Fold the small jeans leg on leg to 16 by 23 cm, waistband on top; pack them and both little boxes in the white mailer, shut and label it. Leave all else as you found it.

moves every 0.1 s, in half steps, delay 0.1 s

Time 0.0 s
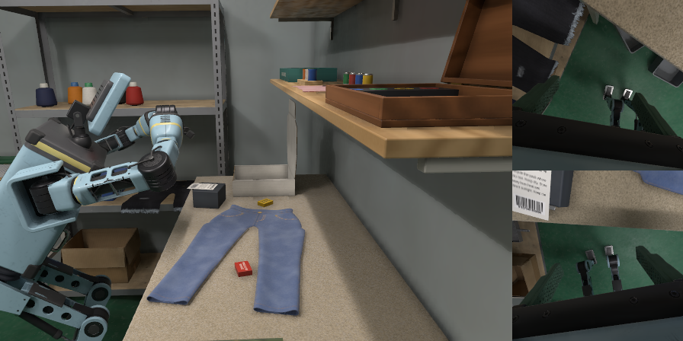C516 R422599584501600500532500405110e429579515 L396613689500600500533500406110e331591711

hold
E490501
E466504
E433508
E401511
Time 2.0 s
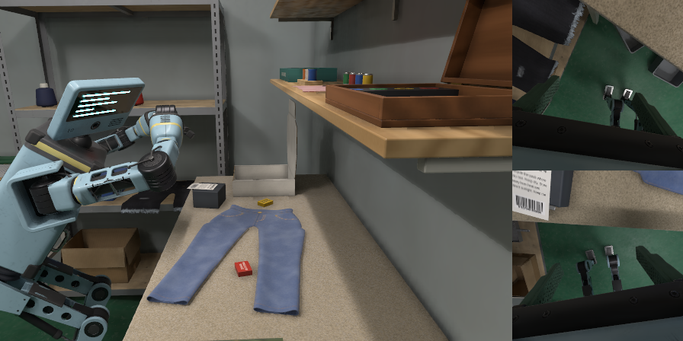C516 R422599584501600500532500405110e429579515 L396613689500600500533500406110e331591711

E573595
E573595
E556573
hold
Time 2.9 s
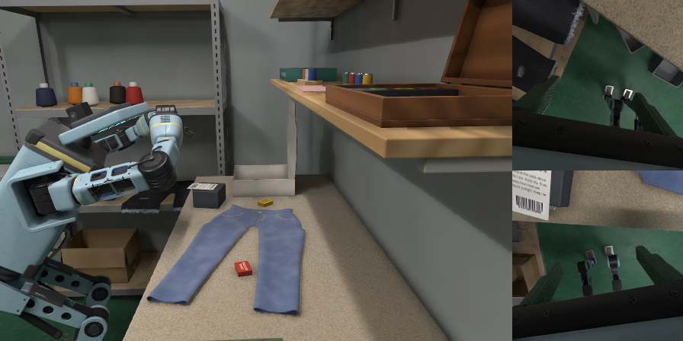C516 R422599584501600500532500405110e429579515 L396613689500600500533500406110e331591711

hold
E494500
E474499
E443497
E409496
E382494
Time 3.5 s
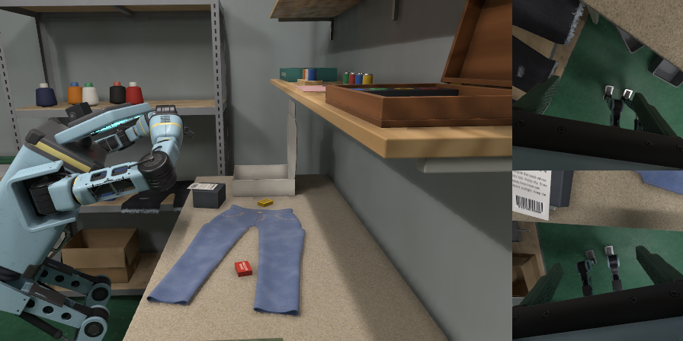C516 R422599584501600500532500405110e429579515 L396613689500600500533500406110e331591711

E365494
E362493
E372494
E395495
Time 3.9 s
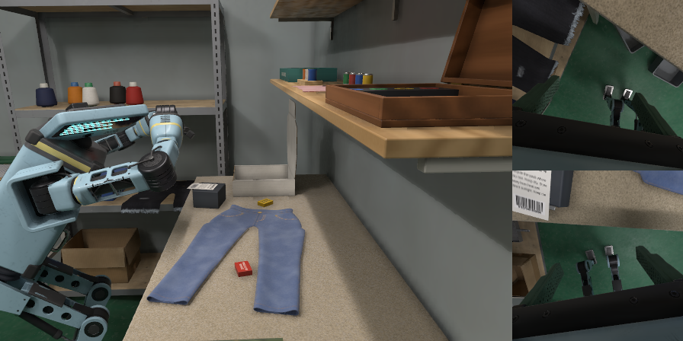C516 R422599584501600500532500405110e429579515 L396613689500600500533500406110e331591711

E429497
hold
hold
hold
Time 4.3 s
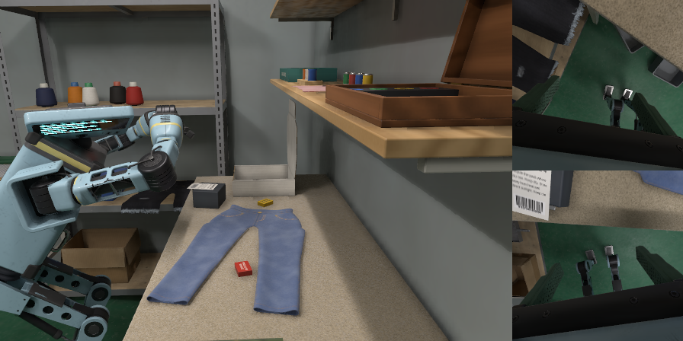C516 R422599584501600500532500405110e429579515 L396613689500600500533500406110e331591711

hold
hold
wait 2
R511512460499490502500e498490451
R522524421498482503500e493478404
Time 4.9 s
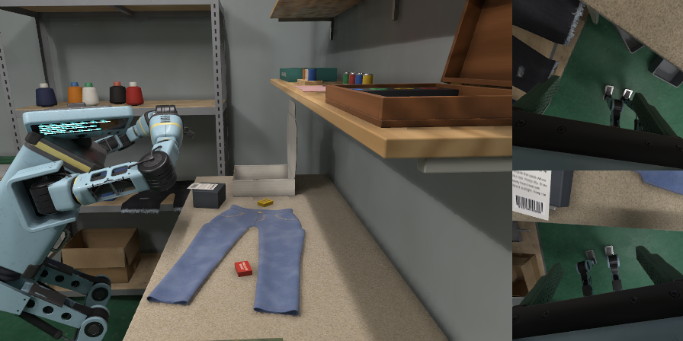C516 R422599583501600500534500406110e429579515 L396613689500600500533500406110e331591711

R527528405497480505500e484476390
R526528406497478505500e478480398
R525528408497478505500e472484404
R525528408497478505500e473500411
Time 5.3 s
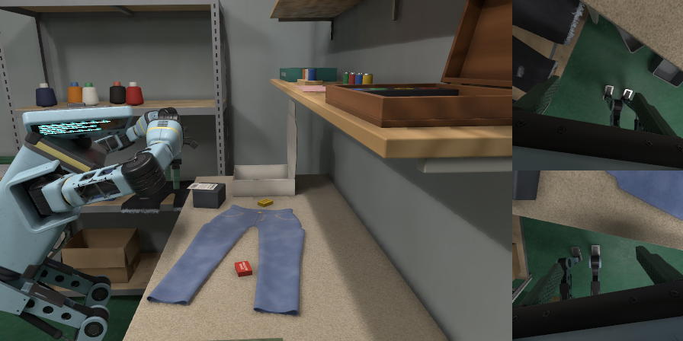C516 R428606562498600498548499412110e426575493 L396613689500600500533500406110e331591711

R526528406497478505500e476520422
R526528406497480505500e470518423
R526528406494480506500e468514431
R526526409495478504500e468520438
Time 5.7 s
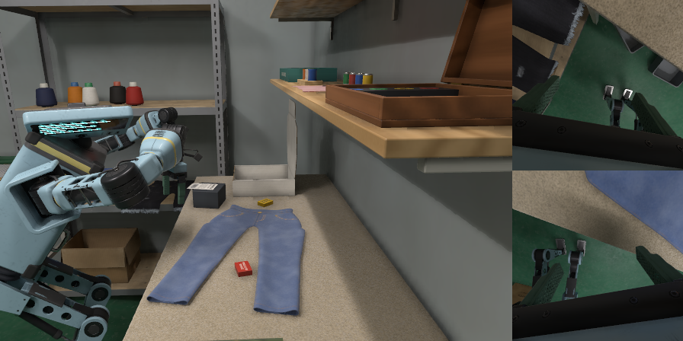C516 R433612542494600495562500421110e420577474 L396613689500600500533500406110e331591711

R526528409497478505500e467528440
R523526414497480505500e467528444
R515516446497488501500e480514470
R504506484498496499500
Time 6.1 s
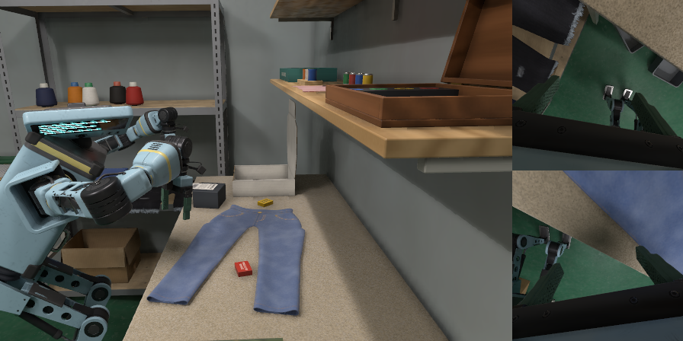C516 R438618523492599492573501432110e412582461 L396613689500600500533500406110e331591711

R500500500
hold
E502499
E516492
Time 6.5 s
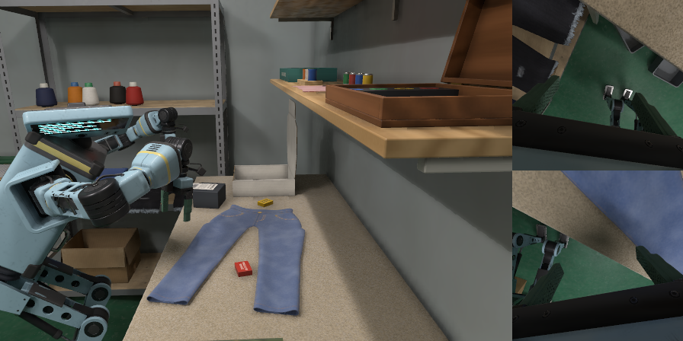C516 R439618522492599491574500433110e411583459 L396613689500600500533500406110e331591711

E543478
E576461
E607446
E629435
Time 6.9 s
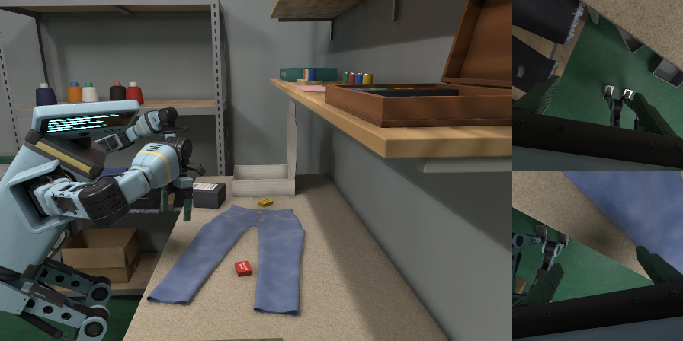C516 R438618522492599491574500432110e411583460 L396613689500600500533500406110e331591711

E640429
E638430
E623438
E597451
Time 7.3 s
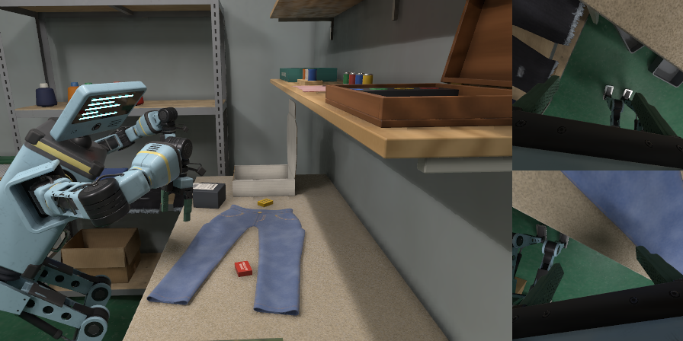C516 R439618522492599491574500432110e411583460 L396613689500600500533500406110e331591711

E562469
hold
hold
hold
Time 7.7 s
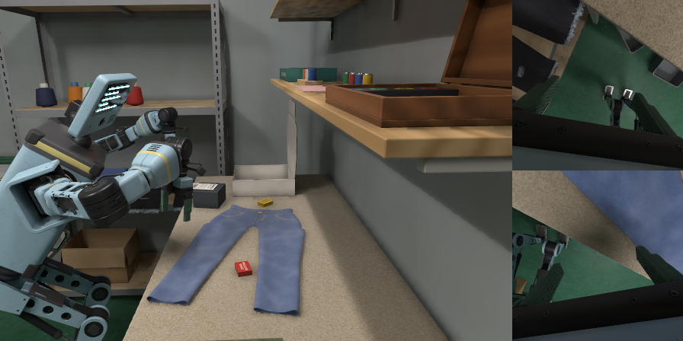C516 R438618522492599491574500432110e411583460 L396613689500600500533500406110e331591711

hold
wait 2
R498502498492506508500
R496506498485512515500
R496508498483512519500
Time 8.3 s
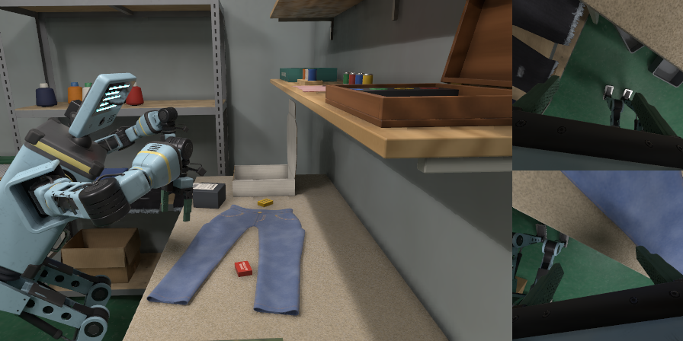C516 R438618522490599489573500431110e412583461 L396613689500600500533500406110e331591711

R494508496483512519500e515490525
R494506496483512517500e511476524
R494506498483512517500e509470524
R494506498483512517500e509470526
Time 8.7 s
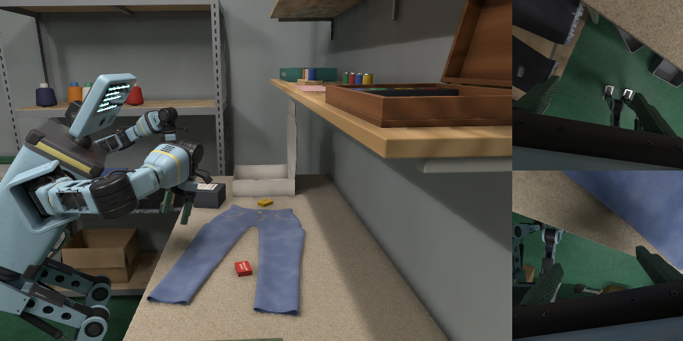C516 R437620521474594479565501424110e415580466 L396613689500600500533500406110e331592711

R496506498483512517500e507472524
R498502498490508510500
hold
hold
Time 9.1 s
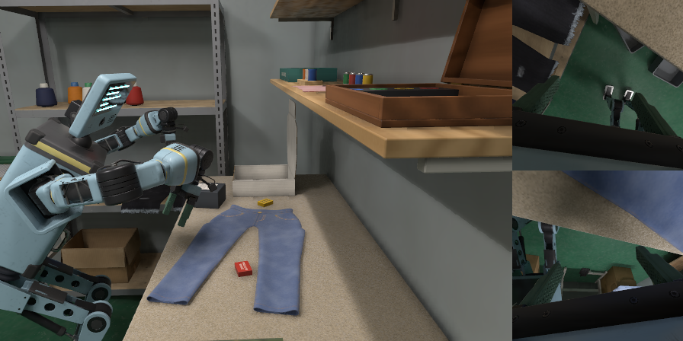C516 R436621521461588472559500419110e417575471 L396613689500600500533500406110e331591711

hold
hold
B504495496
B511487491
B516481487
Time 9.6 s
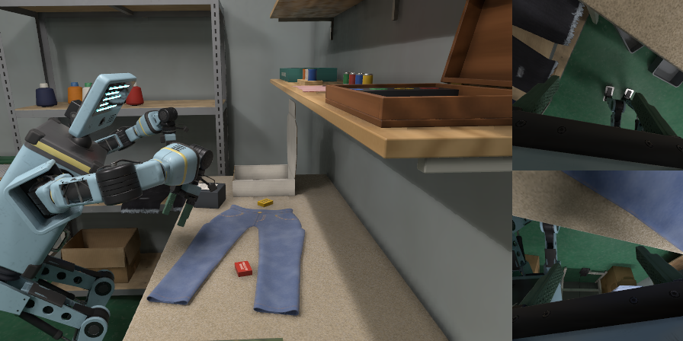C516 R436620520462588472559499419110e418575470 L397613689500600500533500406110e332591710

B516481487
B510487492
hold
R494496504500500500500 B500500500
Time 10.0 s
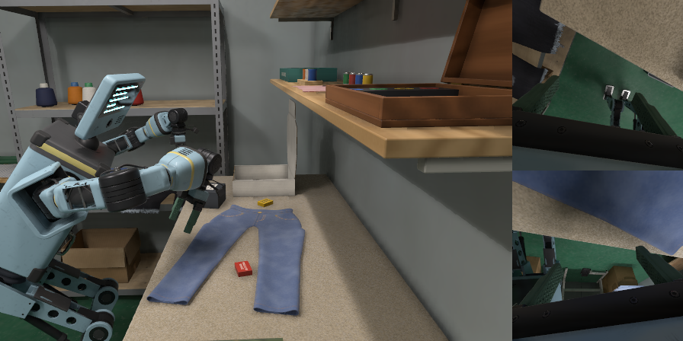C516 R444621510460588473556500417110e422575461 L411613679500600501529501404110e346591704

B500500499
B502499498
B503497498
B503496497
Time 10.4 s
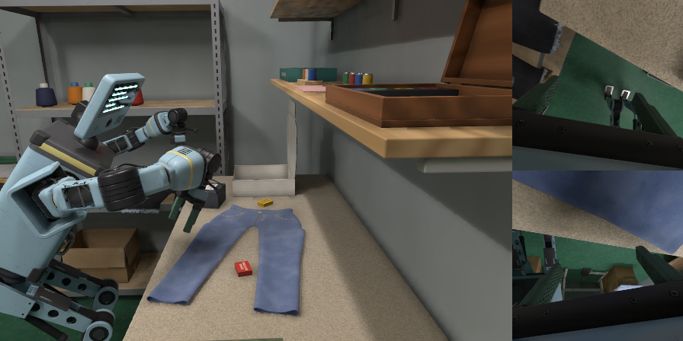C516 R444621510460588474556500417110e423575461 L411613679500600500529500404110e346591704

B504495497
B504495497
B505495496
B505494495
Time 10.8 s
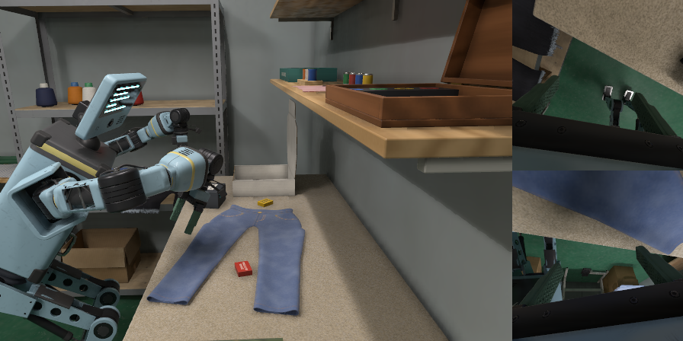C516 R445621507460588474555500416110e424575458 L414613677500600500528500404110e350591702

B506493495
R500500498 B506493495
B506493495
B506492495
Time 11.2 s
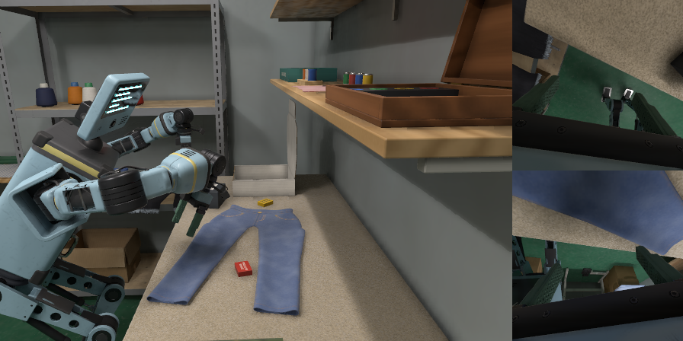C516 R448621503460588474554500416110e425575455 L419613673500600500527500404110e355591700

B507492495
B507492494
B507492494
B507492495
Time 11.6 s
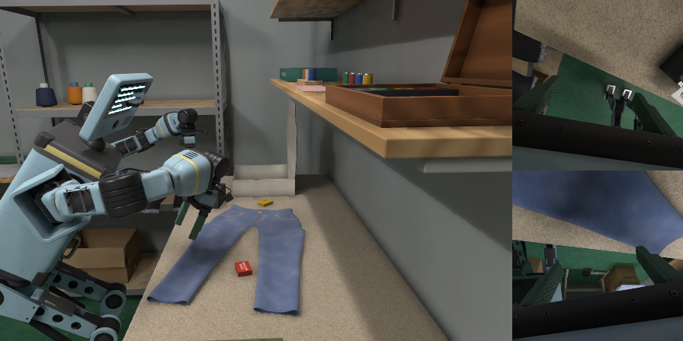C516 R451621498459588475552500415110e427575450 L425613669500600500525500403110e361591697

B506492495
B506492494
B506493494
B506493495
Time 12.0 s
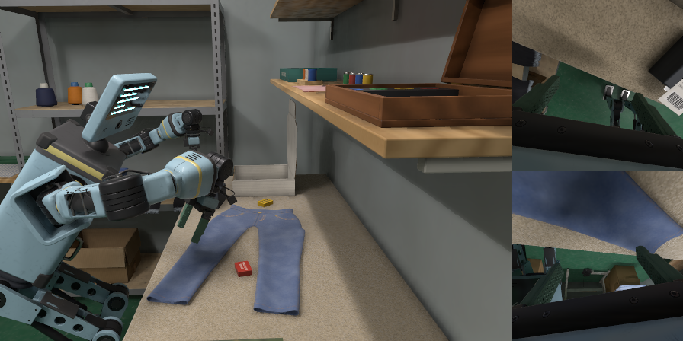C516 R453621493459588476551500414110e429575446 L430613665500600500524500403110e367591693

B506493496
B506494496
B505494496
B504495496
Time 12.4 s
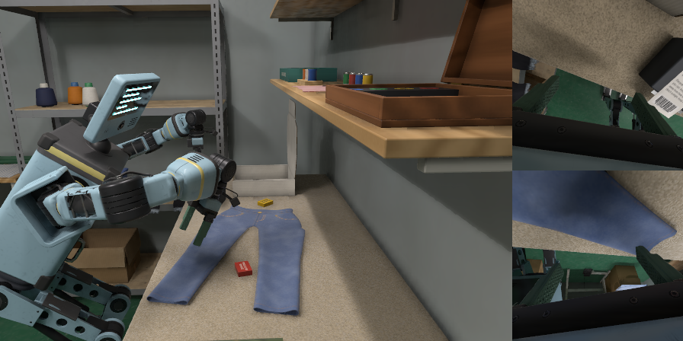C516 R456621489458588476549500413110e431575442 L435613661500600500522500403110e373591690

B503496497
B503496497
B503497498
B502498499
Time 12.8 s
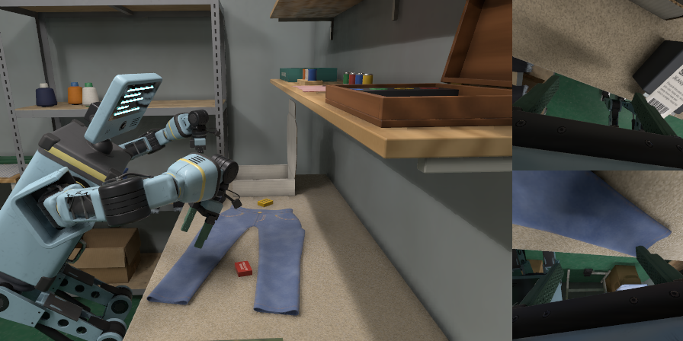C516 R457621486458588477549500413110e432575439 L438613658500600500521500402110e376591688

B501498499
hold
hold
hold
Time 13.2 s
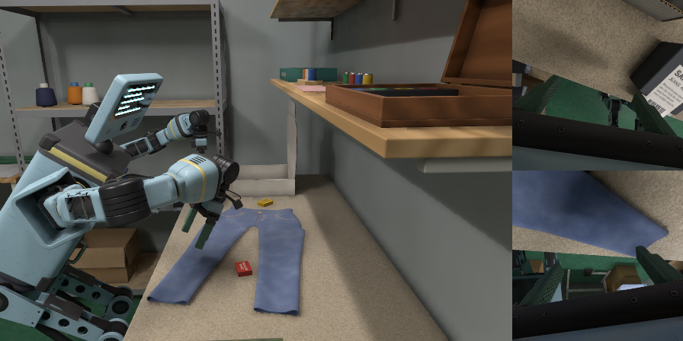C516 R458621485458588477548500412110e432575438 L439613657500600500521500402110e377591687

B501500500
hold
B501499499
B501498498
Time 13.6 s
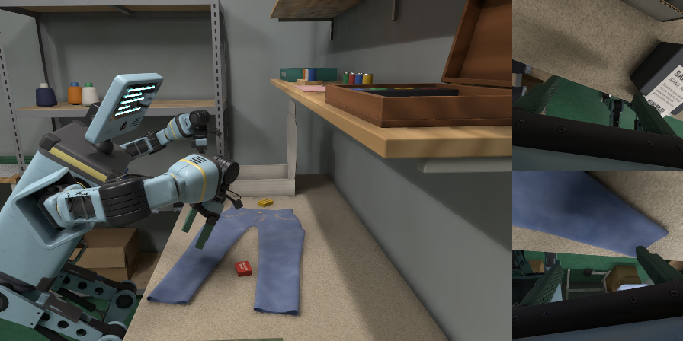C516 R458621485458588477548500412110e433575438 L440613657500600500521500402110e378591687

B502498498
B502498499
B502498499
B502498499
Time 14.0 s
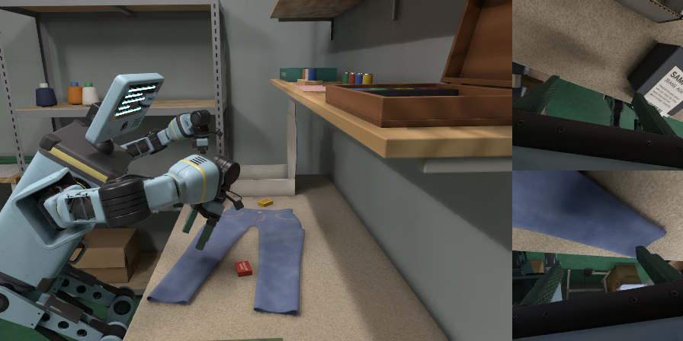C516 R458621484458588477548500412110e433575437 L441613656500600500520500402110e379591687

B502497498
B502497498
B503497498
B503497498
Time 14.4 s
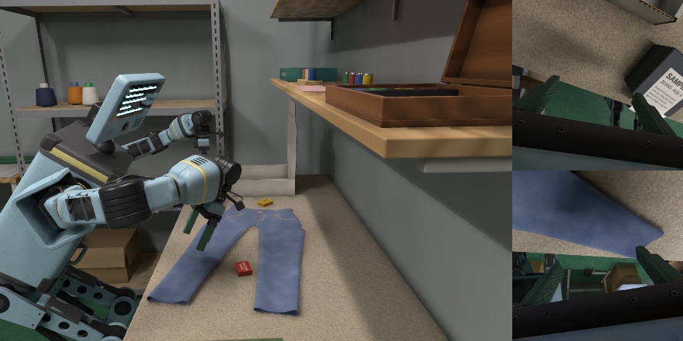C516 R459621482458588477547500412110e433575436 L443613655500600500520500402110e381591685

B503497497
B503496497
B503496498
B503496498
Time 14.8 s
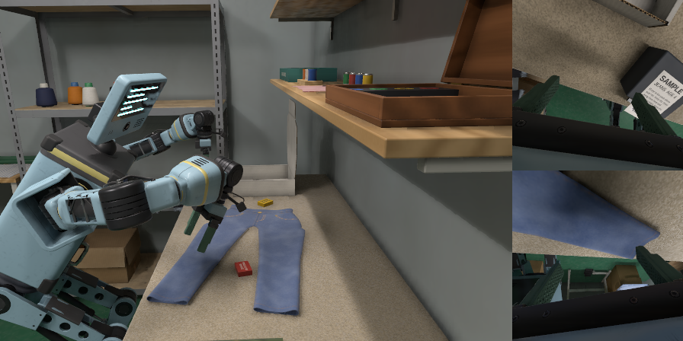C516 R460621480458588478547500412110e434575434 L445613653500600500519500402110e384591684

B503496497
B503496497
B500500500
hold
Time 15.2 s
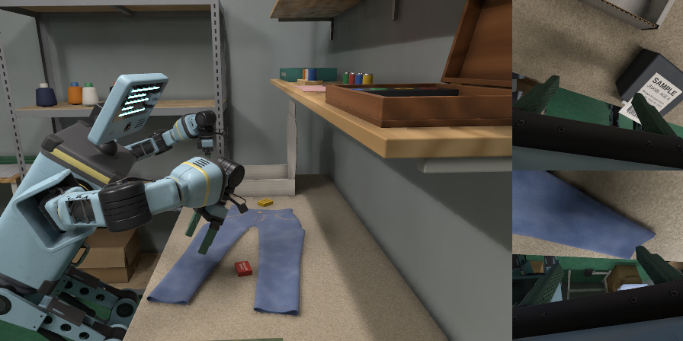C516 R461621478457588478546500411110e435575431 L448613650500600500518500402110e386591682

hold
hold
hold
hold
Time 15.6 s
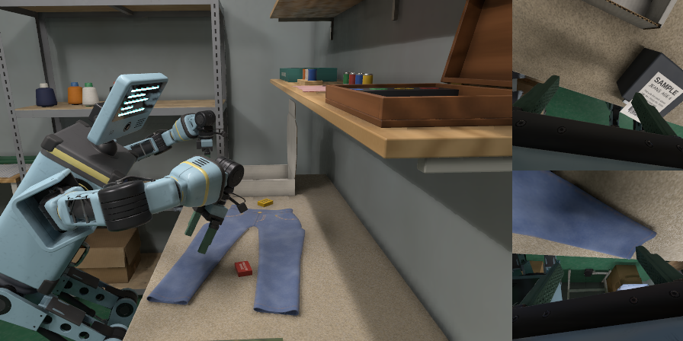C516 R461621478458588478546500411110e435575432 L447613651500600500519500402110e386591683

hold
hold
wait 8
B499501501
B498503502
